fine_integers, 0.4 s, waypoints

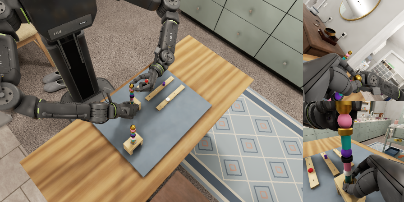R 508 52 86, -42 50 -76, 75 66 2, 8, tips 18 23 104, 14 49 104, 5 38 52, -8 36 47, -18 35 43. L 501 61 224, -30 -95 1, -95 30 -1, 3, tips 13 -30 103, 13 -54 105, 6 -38 52, -8 -35 47, -18 -35 42. Base. Camera 873 -192 892, -36 35 -87, 61 79 7
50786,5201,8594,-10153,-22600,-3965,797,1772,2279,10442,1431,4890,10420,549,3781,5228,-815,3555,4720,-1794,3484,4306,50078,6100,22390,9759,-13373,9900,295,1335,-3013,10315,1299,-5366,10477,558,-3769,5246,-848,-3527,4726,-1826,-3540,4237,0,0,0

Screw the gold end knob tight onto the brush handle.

50542,5201,7565,-10157,-22595,-3803,0,1394,3785,9999,1553,3732,9992,548,3788,5227,-822,3572,4696,-1705,3401,4357,50310,5995,22323,7553,-14350,7564,0,1919,-6816,7744,2281,-1067,7432,558,-3771,5239,-880,-3458,4813,-1779,-3495,4261,17,-18,-2
